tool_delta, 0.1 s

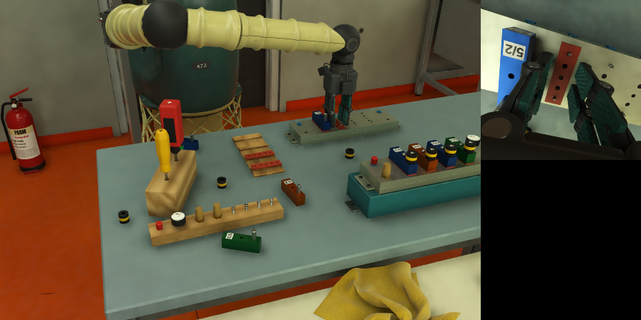R 270 629 1260, 0 100 0, 96 0 27, 30. Base. Camera 677, -1 52 85, 100 2 0

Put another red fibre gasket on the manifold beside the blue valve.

R500500496500500500506 B500500500
